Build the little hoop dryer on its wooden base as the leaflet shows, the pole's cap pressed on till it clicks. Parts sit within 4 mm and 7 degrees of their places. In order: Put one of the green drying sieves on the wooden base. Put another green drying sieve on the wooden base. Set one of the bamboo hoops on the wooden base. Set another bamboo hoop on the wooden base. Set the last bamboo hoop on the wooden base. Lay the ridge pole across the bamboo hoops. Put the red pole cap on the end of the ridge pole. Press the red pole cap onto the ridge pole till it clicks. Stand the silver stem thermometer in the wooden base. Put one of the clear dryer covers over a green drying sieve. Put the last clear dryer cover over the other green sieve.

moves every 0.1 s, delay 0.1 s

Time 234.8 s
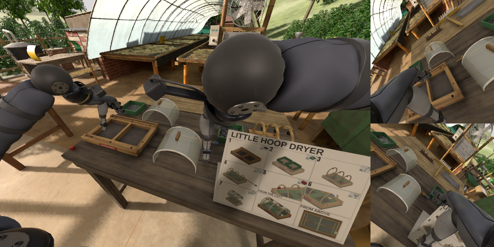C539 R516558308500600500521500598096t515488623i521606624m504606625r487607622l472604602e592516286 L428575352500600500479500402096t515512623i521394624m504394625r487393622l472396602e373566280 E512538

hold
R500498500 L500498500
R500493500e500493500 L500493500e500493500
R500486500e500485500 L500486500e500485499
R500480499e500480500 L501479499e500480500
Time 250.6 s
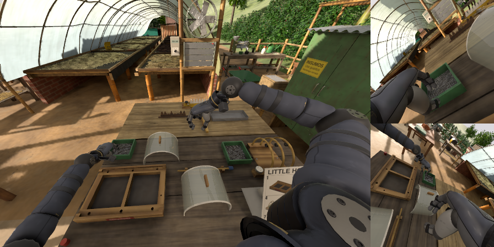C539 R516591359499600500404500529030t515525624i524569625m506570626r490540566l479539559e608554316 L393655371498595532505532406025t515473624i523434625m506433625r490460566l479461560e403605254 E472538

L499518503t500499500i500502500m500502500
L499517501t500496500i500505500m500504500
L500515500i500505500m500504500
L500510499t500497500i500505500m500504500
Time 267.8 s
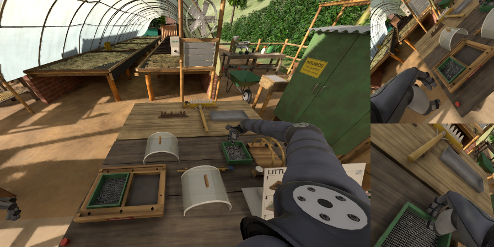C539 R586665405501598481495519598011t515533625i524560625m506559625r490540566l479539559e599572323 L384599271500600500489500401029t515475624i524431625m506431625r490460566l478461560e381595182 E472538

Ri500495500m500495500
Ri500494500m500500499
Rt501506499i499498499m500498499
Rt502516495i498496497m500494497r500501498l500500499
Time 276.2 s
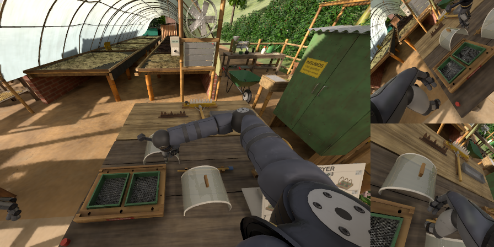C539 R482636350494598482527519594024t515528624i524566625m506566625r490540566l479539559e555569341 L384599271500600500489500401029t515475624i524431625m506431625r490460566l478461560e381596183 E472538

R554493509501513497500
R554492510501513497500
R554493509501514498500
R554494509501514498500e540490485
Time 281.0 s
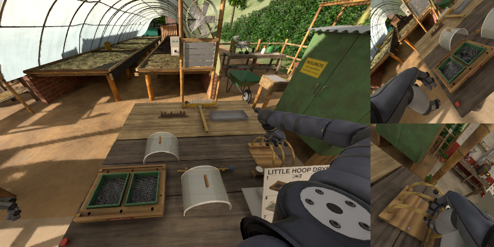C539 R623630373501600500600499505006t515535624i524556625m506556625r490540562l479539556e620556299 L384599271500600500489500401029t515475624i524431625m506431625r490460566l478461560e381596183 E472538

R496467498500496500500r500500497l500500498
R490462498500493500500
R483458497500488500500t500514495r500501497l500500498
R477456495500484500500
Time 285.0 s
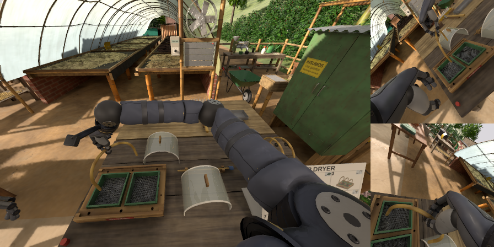C539 R419596330497600501409497542006t515536624i523557625m507556625r490542556l478542551e524559339 L384598271500600500489500401029t515475624i524431625m506431625r490460566l478461560e381595183 E472538

R454508482501481501500
R459518485501482501500
R466529489500482501500t499513496i500494498m499491496r500501500e473509483
R473539493500482501500e477510484
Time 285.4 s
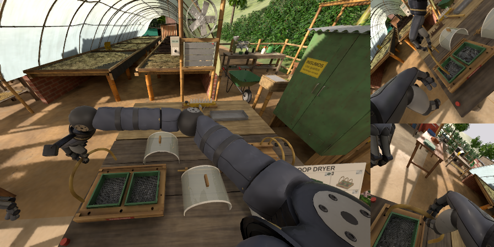C539 R400601323497600501401497514006t515536624i523557625m507556625r490542556l478542551e507562331 L384598271500600500489500401029t515475624i524431625m506431625r490460566l478461560e381596183 E472538

R479542497500484501500e479518483
R488537498500490501500e486521487
R495526500500495501500e495515493
R499513501
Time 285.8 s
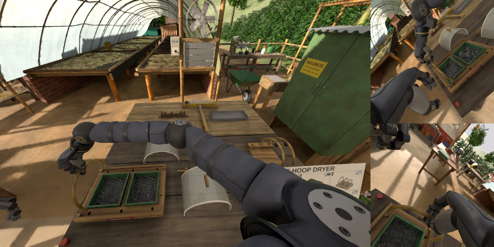C539 R392618321496600500400496494006t514535625i524556625m506556626r490543556l478542551e498569324 L385599271500600500489500401029t515475624i524431625m506431625r490460566l478461560e381596183 E472538

hold
R501500500
R501500500
hold
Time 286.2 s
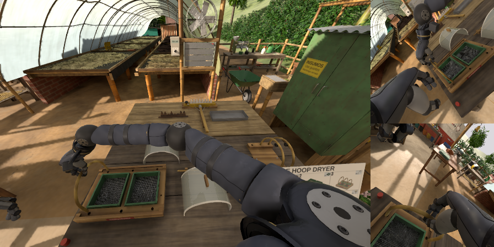C539 R392620321495600500400495494006t514535625i524556625m506556626r490543556l478542551e497571323 L384599271500600500489500401029t515475624i524431625m506431625r490460566l478461560e381596183 E472538

hold
R501507500501500503500
R502514499501499505500t501514495m499491495
R502515500500499504500
R500512500
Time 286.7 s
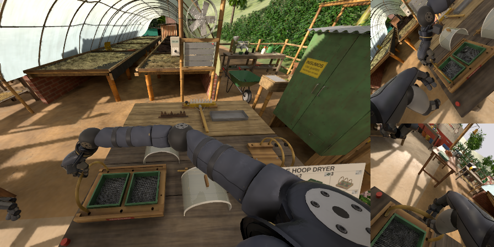C539 R392623321492600501401492493006t515535624i524556625m506556626r490543556l478542551e499574324 L384599271500600500489500401029t515475624i524431625m506431625r490460566l478461560e381596183 E472538

R500512500
R500514499
R500515500
R501517501 L500500500
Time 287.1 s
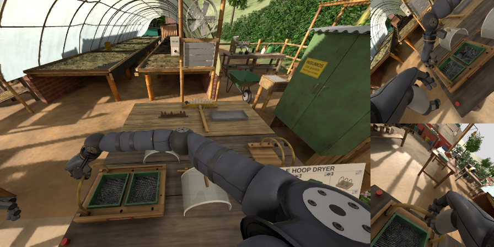C539 R392628321490599500401490493003t515537624i524556625m505554624r490543556l478542551e500577323 L384599271500600500489500401029t515475624i524431625m506431625r490460566l478461560e381596183 E472538

R500511501
Rt498508497
hold
hold
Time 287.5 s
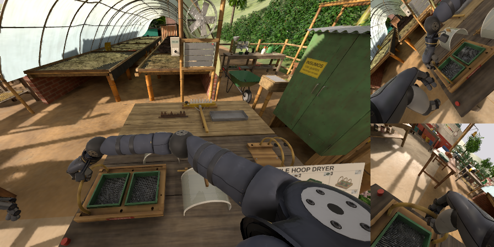C539 R391632320490599500401490492000t517540623i524555625m505554624r490543556l478542551e499579323 L384599271500600500489500401029t515475624i524431625m506431625r490460566l478461560e381596184 E472538

R501498504t496507498i498495498
R501492502
R500487501
R500486500499499501500t498507498i500497499m500494498
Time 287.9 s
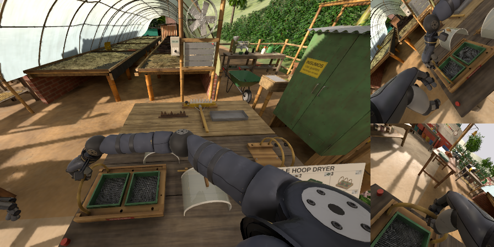C539 R392630320490600500401490493001t515538623i523554625m505553624r490543556l478542551e500578323 L384599271500600500489500401029t515475624i524431625m506431625r490460566l478461560e381596183 E472538

R501491503496498502500t498506498i500498499m501496498e503497503
R502498506493498503500e504500503
R501500506495498503500t499506498m500495497
hold
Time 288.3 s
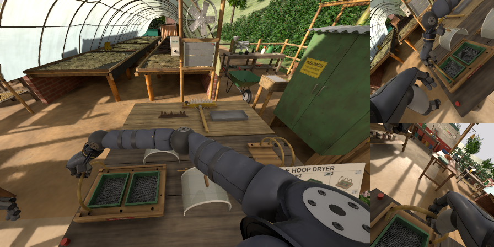C539 R392627322487599494401487491001t514538624i523554624m507554625r490543556l478542551e500577324 L384599271500600500489500401029t515475624i524431625m506431625r490460566l478461560e381596183 E472538

R500500500500500500500
hold
hold
hold
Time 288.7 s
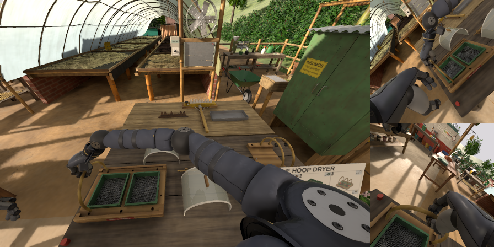C539 R392627322487599493401486490001t514538624i523554624m506554624r490543556l478542551e501577324 L384599271500600500489500401029t515475624i524431625m506431625r490460566l478461560e381596183 E472538

hold
R500503499499503501500
R499507498499505501500
R500509498
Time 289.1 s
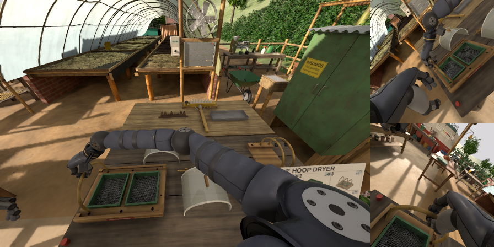C539 R392628321486599493401485493001t514538624i523554624m506554624r490543556l478542551e501577324 L384599271500600500489500401029t515475624i524431625m506431625r490460566l478461560e381596183 E472538

R500508499
R500510500
R500513500
R501514500
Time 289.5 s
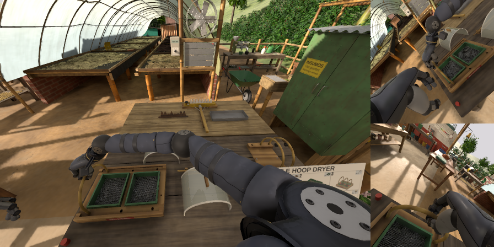C539 R391632321486599493401485495001t514538624i523554624m506554624r490543556l478542551e501580323 L384599271500600500489500401029t515475624i524431625m506431625r490460566l478461560e381596183 E472538

R501513500
R500508500t501506499
hold
R501501500500501500500
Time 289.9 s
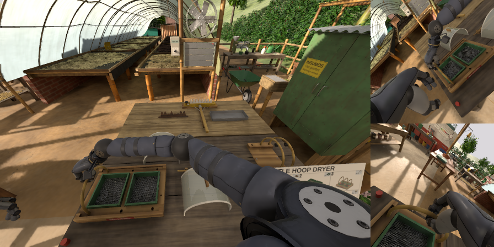C539 R391636321485599493401485495001t514538624i523554624m506554624r490543556l478542551e501583322 L384599271500600500489500401029t515475624i524431625m506431625r490460566l478461560e381596183 E472538

Rt500508497i500497499m499493497
Rt501509497
Rt501507497m500494497
Rt500502500i499499500m500498499
Rt500499501i499501500m500501500
Rt500497501i500502500m500502500
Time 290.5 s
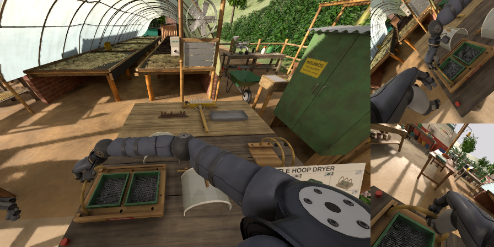C539 R391636321485599493401485496002t514538624i523555625m506554625r490543556l478542551e501582322 L384599271500600500489500401029t515475624i524431625m506431625r490460566l478461560e381596183 E472538

R500501500t500496500i500503500m500503500
Rt500495500i500504500m500504500
R500500500499499500500t500492500i500508500m500508500r500498503l500498504
Rt501494500r500497504l500499503
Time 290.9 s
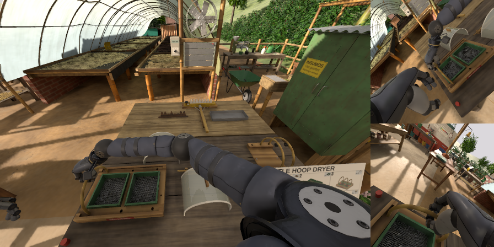C539 R392637321486599493401485496011t514533624i523559625m506559625r490543556l478542551e501583322 L384599271500600500489500401029t515475624i524431625m506431625r490460566l478461560e381596183 E472538

R500499500500500500500i500504501r500498506l501498506
Ri500502501
Rm500501500l500500503
R500498499r500500502l500500502
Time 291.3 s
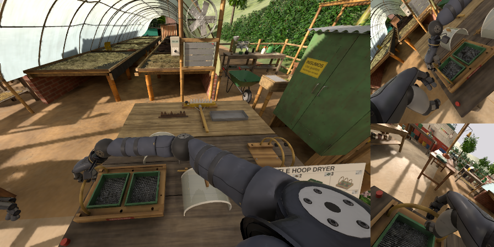C539 R391637321486599493401485495022t515528624i523565626m506565625r490540563l479539557e501583322 L384599271500600500489500401029t515475624i524431625m506431625r490460566l478461560e381596183 E472538

R500490500r500500502l500500502
R501480501r500500502
R501471500r500500502e502483508
R500467500e502480508
